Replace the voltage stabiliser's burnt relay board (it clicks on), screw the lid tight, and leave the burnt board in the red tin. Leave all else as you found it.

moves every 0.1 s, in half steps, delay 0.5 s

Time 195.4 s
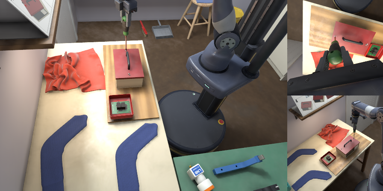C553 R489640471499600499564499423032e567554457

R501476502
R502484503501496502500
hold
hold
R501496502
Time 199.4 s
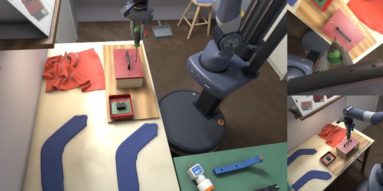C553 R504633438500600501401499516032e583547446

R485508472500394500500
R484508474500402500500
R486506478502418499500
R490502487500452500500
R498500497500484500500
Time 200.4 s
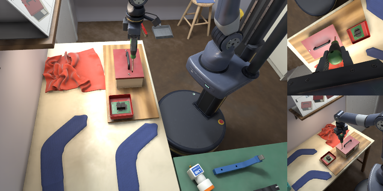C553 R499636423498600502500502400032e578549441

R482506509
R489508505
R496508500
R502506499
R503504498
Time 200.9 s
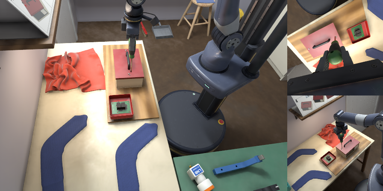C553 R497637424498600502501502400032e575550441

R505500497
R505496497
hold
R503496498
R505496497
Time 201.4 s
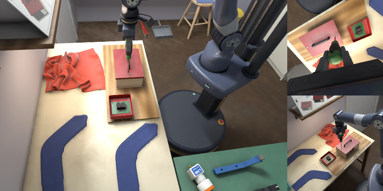C553 R495639425498600502500502400032e573551440

R505496497
R505496497
R503496498499500498500
R503498498
R503498498
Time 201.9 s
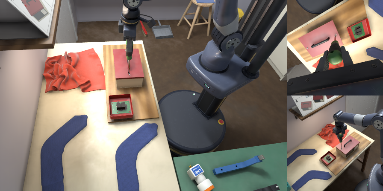C553 R495639424498600502500502400032e574551440

hold
hold
hold
hold
R503500501
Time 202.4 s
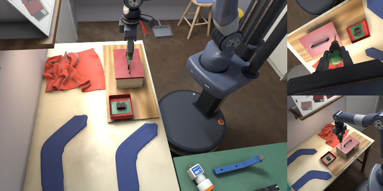C553 R496638423499600502500502400032e574551440

R504500500
R506500499
R506500499
R506500499
R506500499
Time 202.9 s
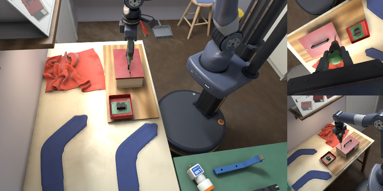C553 R496638422499600502500502400032e574551440

hold
hold
hold
R500500500
R500502500
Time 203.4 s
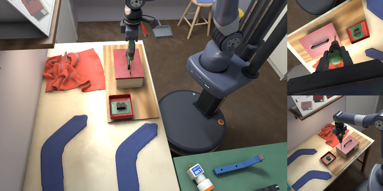C553 R498638422498600502500502400032e575550440

R500502500
R500502500
R498500501
R498498504
R498498504
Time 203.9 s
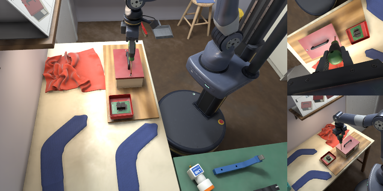C553 R498639422499600502500502400032e575550440

R497498502
hold
R499498503
R499498503
R498498504
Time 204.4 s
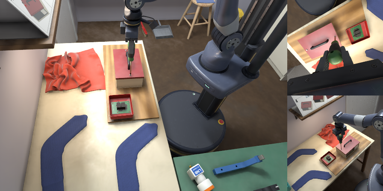C553 R497639422499600502500502400032e574551440

hold
hold
hold
R500500500
R498500501
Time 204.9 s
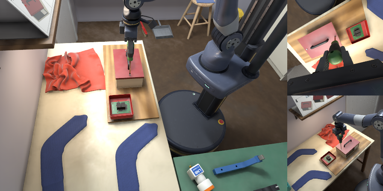C553 R496639422499600502500502400032e574551440

R498498504
hold
hold
R502500499
R503500498
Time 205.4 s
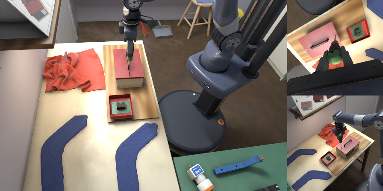C553 R496639422499600502500502400032e573551440

R503500498
hold
hold
R503500505497500502500
R502502508492506502500
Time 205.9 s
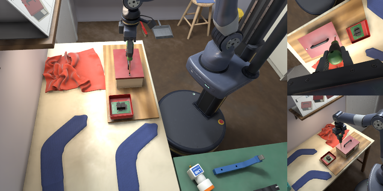C553 R496639422499600502500502400032e573551440

R502504508494546501500
R502506503498590501500
R501506502498610501500
R501504502498616501500
R501504502500614500500
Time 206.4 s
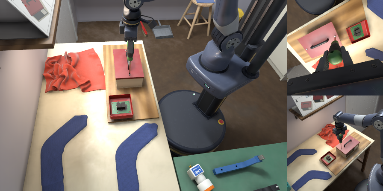C553 R496639423498600500499500400032e574551441

R501504502500614500500
R503504501500616500500
R503504501501616502500
R503506501501614502500
R501504502500612500500
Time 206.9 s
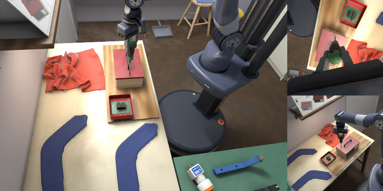C553 R497640424498600500417498445032e575550441

R501504502500614500500
R503506501500614500500
R503506501500614500500
R502506499500614500500
R502506499500614500500
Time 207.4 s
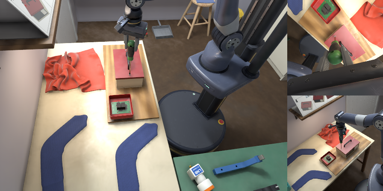C553 R497640424498600500412498548032e575550441

R502506499500614500500
R500506500500614500500
R500506500499614498500
R500506500499614498500
R502506499500614500500
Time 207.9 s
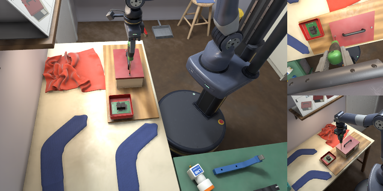C553 R497640423498600500501500600032e575550441

R502506499500614500500
R500506500499608498500
R501506502499566498500
R503506501499524498500
R503504501
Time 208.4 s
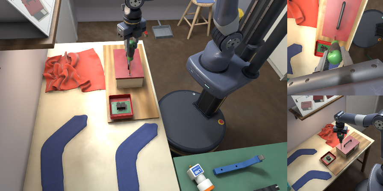C553 R497640423498600500588502547032e575550441

hold
hold
R503498501
R503490501499492498500
R503490501500452500500
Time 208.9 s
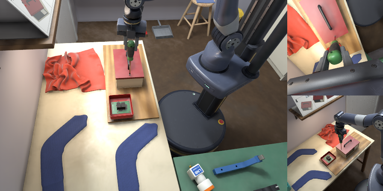C553 R497640423498600500600502497032e575550441

R503494501500410500500
R503498501502392499500
R501498502502388499500
R501500502501386497500
R502500503499386498500
R502498503500388500500
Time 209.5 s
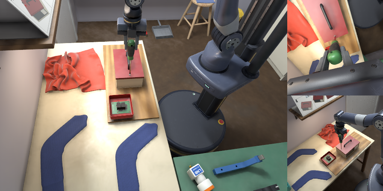C553 R497638423498600500598502522032e575550441

R502498503500388500500
R501498502500386500500
R499500503500386500500
R499498503500386500500
R501498502502386499500
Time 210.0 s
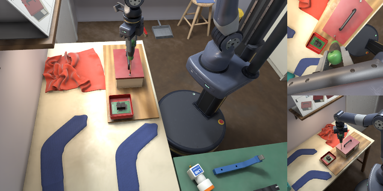C553 R497638423499600500527501596032e575550441

R501498502501388502500
R498500501500386500500
R498498501500386500500
R498498501500386500500
R501498502500386500500
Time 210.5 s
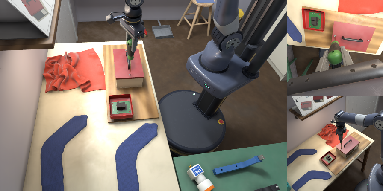C553 R497638424498600500428499570032e575550441

R500500500500388500500
R500500500501388502500
R500500500501386502500
R502500499500386500500
R501502497502394499500
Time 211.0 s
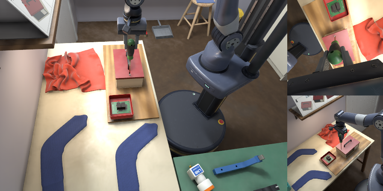C553 R497638424498600500405498469032e575550441

R500506500500436500500
R500508500500486500500
R501506502500544500500
R501504502498590501500
R502504503498612501500
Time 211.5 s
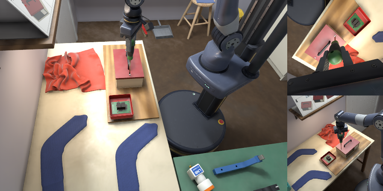C553 R497639423498600499482499402032e575550441

R501504502498616501500
R501506502498616501500
R501506502498616501500
R503504501500616500500
R503504501500614500500
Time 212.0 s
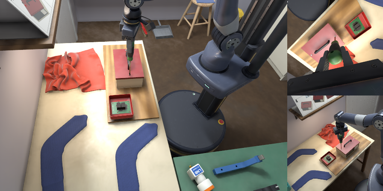C553 R497640424498600500457499410032e574550441

R503506501500614500500
R503506501500616500500
R503506501500616500500
R503506501500616500500
R503506501500614500500
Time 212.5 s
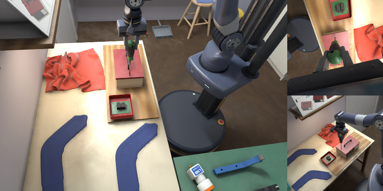C553 R497640424498600500400498496032e575550441

R503506501500616500500
R503506501500616500500
R501506502500614500500
R500506500499616498500
R500506500499616498500
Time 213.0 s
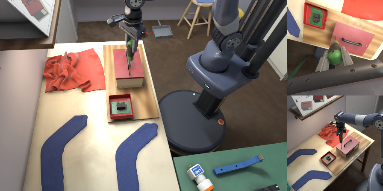C553 R497640423498600500449499586032e575550441

R502506499500616500500
R502506499500614500500
R500506500499616498500
R501506502497608499500
R501506502497568499500
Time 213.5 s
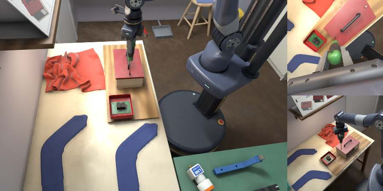C553 R497640423498600500552501585032e574551441

R503506501499526498500
R502506499
hold
R503504501
R503498501
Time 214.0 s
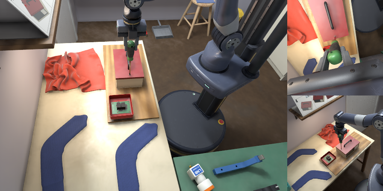C553 R497640423498600500600502502032e574551441

R503490501499492498500
R503490501500452500500
R503494501500410500500
R503498501500392500500
R503498501500386500500
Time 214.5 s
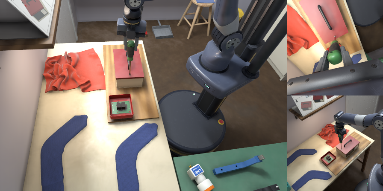C553 R497640423498600500600502497032e574551441

R502498503502386499500
R502500503502386499500
R502500503500388500500
R502498503500388500500
R501498502502386499500
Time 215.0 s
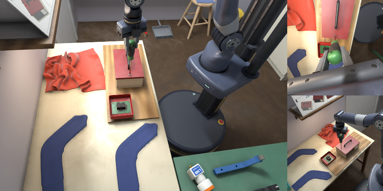C553 R497639423498600499573502568032e575550441

R499498503502386499500
R499500503500386500500
R499500503500388500500
R501498502502386499500
R500498500502386499500
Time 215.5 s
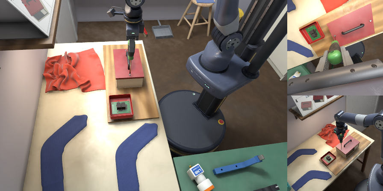C553 R497639423498600500475499597032e575550441

R498498501500386500500
R498498501500386500500
R498498501500388500500
R500500500500386500500
R500500500500386500500
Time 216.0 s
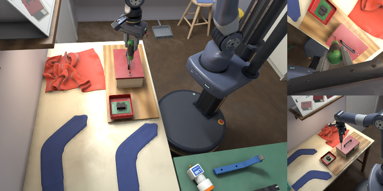C553 R497639424498600501403498523032e575550441

R500500500500386500500
R500502500500386500500
R502502499500394500500
R502504499500434500500
R500506500500484500500
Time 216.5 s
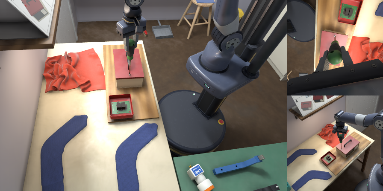C553 R497639424498600500434498425032e575550441

R501506502500544500500
R501504502498590501500
R501504502498610501500
R501504502498616501500
R501504502498614501500
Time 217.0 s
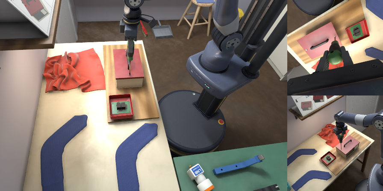C553 R496640423498600500498500400032e574551441

R501504502498616501500
R503504501500614500500
R503504501500614500500
R503504501500614500500
R503504501498616501500
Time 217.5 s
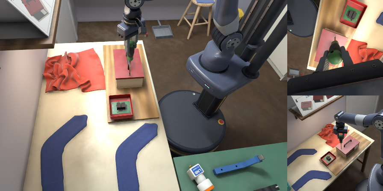C553 R497640424498600500416498446032e574550441

R503504501500614500500
R503504501500614500500
R503504501500614500500
R503504501500614500500
R503504501500616500500
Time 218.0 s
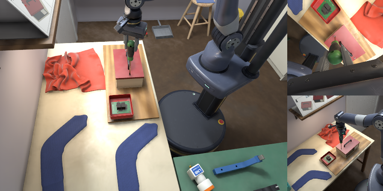C553 R497640424498600500412498548032e575550441

R502504499499616498500
R500504500499614498500
R500504500499616498500
R503504501500616500500
R503504501500616500500
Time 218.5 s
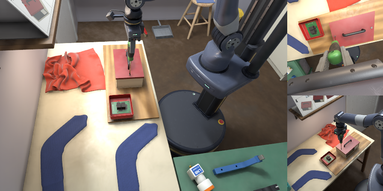C553 R497640423498600500501500600032e575550441

R500504500499614498500
R500504500499608498500
R503504501499566498500
R503504501497524499500
hold
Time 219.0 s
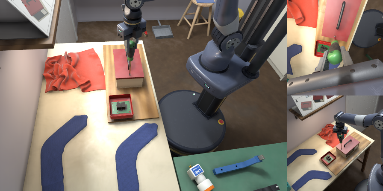C553 R497640423498600500588502547032e575550441

R502504499499502498500
hold
hold
R503496501
R503490501499492498500
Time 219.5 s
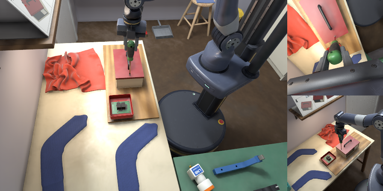C553 R497640423498600499600502497032e574551441

R503490501499452498500
R503496501500410500500
R503498501500390500500
R504498502500388500500
R502498503500388500500
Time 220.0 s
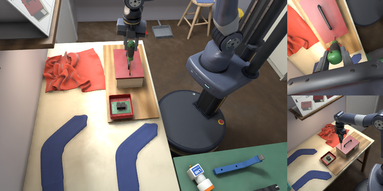C553 R497639423499600499600501499032e575551441

R502498503500388500500
R501498502502386499500
R501500502502386499500
R499500503500388500500
R500498504500388500500
